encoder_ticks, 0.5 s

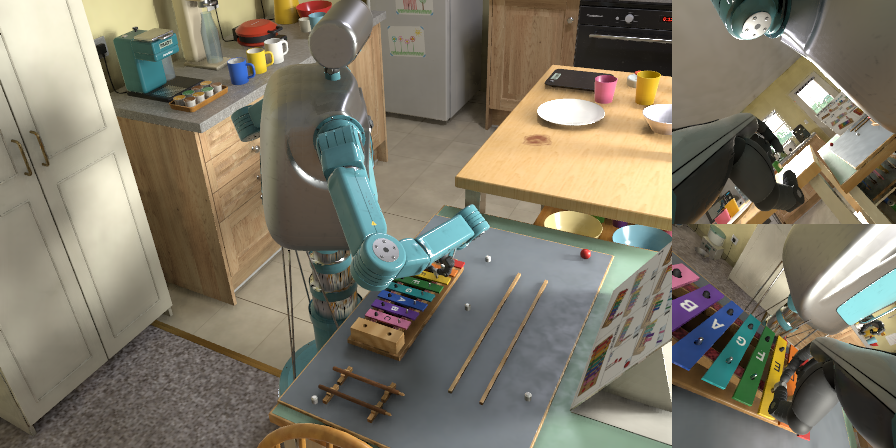R joints 18 68 -34 121 98 -79 -97, 270 -264 67, 9 8 -99, -65 76 0, 2, tips 18 34 106, 19 57 109, 7 45 63. L joints -58 5 54 127 139 -76 -98, 159 321 182, 59 -49 -64, -49 41 -76, 19, tips 16 -23 106, 17 -71 108, 7 -44 74. Torso joints 327. Base. Camera 46 -1584 1098, -1 84 -54, 99 -5 -9
2251,2818,1662,3425,3164,1146,945,2,18,34,106,19,57,109,7,45,63,1383,2104,2668,3496,3626,1180,938,19,16,-23,106,17,-71,108,7,-44,74,327,0,0,2048

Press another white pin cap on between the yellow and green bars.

2247,2810,1656,3416,3154,1150,938,0,18,41,103,20,49,104,7,45,62,1383,2105,2668,3496,3626,1180,938,20,16,-23,106,17,-71,108,7,-44,74,327,0,0,2048
